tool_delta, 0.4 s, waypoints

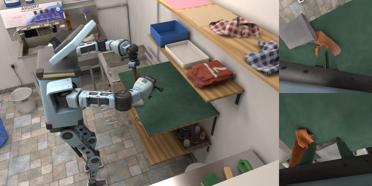R 20 1099 1318, -1 89 45, -13 45 -89, 56. L -92 1040 1519, 2 100 1, 30 -2 95, 5. Base. Camera 2092, -3 64 77, 100 5 0

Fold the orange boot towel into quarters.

R511515506519492478500 L478507457497497532501 B500500500
